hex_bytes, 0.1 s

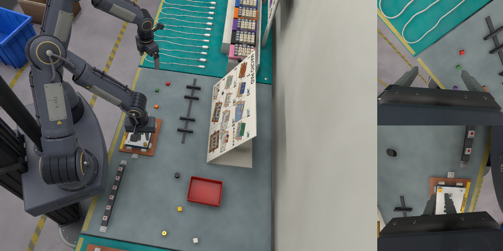R -160 1014 578, 0 100 1, -100 0 2, 21. L -163 985 982, 1 100 0, 66 -1 -75, 110. Base. Camera 1912, 2 85 53, 100 -2 0

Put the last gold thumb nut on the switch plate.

800800800800800800CE98008008008008008000107FF8057FC
